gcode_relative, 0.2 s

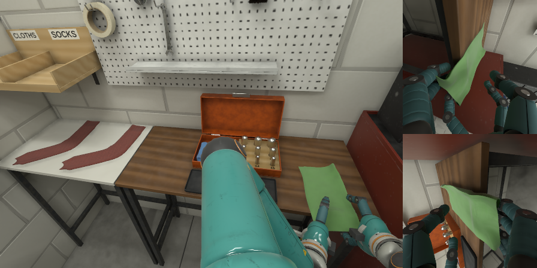R 435 -52 26, 83 -2 -55, -55 3 -83, 73, tips 0 -46 146, 12 43 147, -12 44 147. L 430 18 21, 85 -44 -28, 30 -2 95, 71, tips 0 45 146, 12 -43 147, -12 -42 147. Base. Camera 48 272 596, 78 17 -61, 16 -98 -7

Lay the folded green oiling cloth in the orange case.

T1 G91 G1 X-2.7 Y1.0 Z5.7 A0.0 B0.0 C0.0 S66.0
T1 M100 (thumb) 0.0 1.0 0.0
T1 M100 (index) 0.0 -2.7 0.0
T1 M100 (middle) 0.0 -2.3 0.0
T2 G91 G1 X-2.5 Y0.6 Z7.2 A0.0 B0.0 C0.0 S60.4
T2 M100 (thumb) 0.0 -7.7 0.0
T2 M100 (index) 0.0 2.6 0.1
T2 M100 (middle) 0.0 2.8 0.0
